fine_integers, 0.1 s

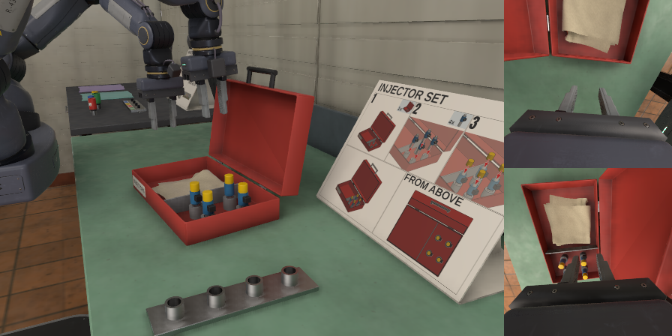R 518 -254 209, 8 1 -100, 99 13 8, 32. L 445 -43 142, 0 0 -100, -99 -14 0, 41. Base. Camera 234 -1109 382, 38 87 -33, 91 -40 -1
51839,-25371,20852,20310,23203,959,3224,44532,-4301,14185,-23682,20640,-56,4053,0,0,0

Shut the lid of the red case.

53570,-25413,26068,20063,22875,1583,3224,42501,873,14777,-23706,20642,47,4053,-2,-11,1
